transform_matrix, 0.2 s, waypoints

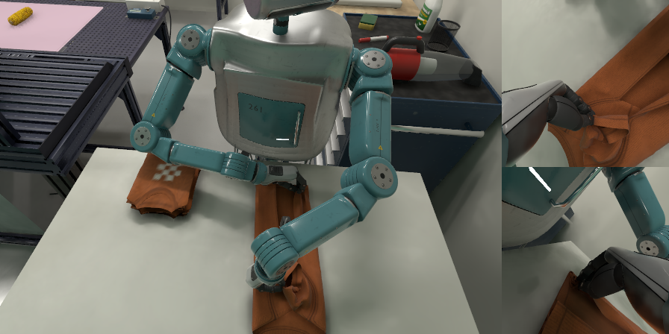R 274 123 25, -12 48 -87, -21 85 49, 0, tips 13 45 122, 22 53 125, 5 54 125. L 573 130 31, -14 56 -82, -20 79 58, 0, tips 15 -40 125, 22 -50 126, 3 -48 125. Base. Camera 814 117 751, -62 -16 -77, -27 96 1
right matrix: -0.971 -0.208 -0.121 0.274 -0.241 0.846 0.475 0.123 0.004 0.490 -0.872 0.025; gripper: 0.000; thumb: 0.013 0.045 0.122; index: 0.022 0.053 0.125; middle: 0.005 0.054 0.125
left matrix: -0.970 -0.197 -0.143 0.573 -0.243 0.792 0.559 0.130 0.003 0.577 -0.817 0.031; gripper: 0.000; thumb: 0.015 -0.040 0.125; index: 0.022 -0.050 0.126; middle: 0.003 -0.048 0.125
base: 0.000 0.000 0.000

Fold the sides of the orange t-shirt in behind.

right matrix: -0.971 -0.206 -0.124 0.273 -0.241 0.843 0.481 0.123 0.006 0.497 -0.868 0.025; thumb: 0.018 0.070 0.110; index: 0.019 0.034 0.116; middle: 0.005 0.043 0.120
left matrix: -0.970 -0.195 -0.144 0.572 -0.242 0.791 0.562 0.130 0.004 0.580 -0.815 0.028; thumb: 0.019 -0.074 0.108; index: 0.018 -0.026 0.113; middle: 0.005 -0.038 0.119
